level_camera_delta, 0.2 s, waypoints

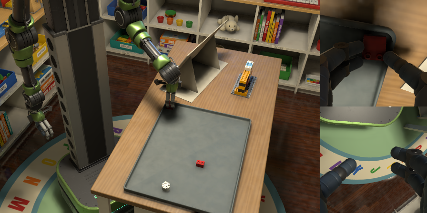R -561 1362 1355, 29 92 -26, 68 -39 -62, 45, tips 0 -32 145, 12 30 147, -12 30 147. L 70 1170 1389, 0 100 0, 23 0 97, 25, tips 0 22 146, 12 -21 147, -12 -21 147. Base. Camera 1989, 1 65 76, 100 -1 0

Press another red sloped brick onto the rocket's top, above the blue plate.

R500500500500500500501t500499500i500500500m500500500 L499503496500500500499t500500500i500501500m500500500 B500500500
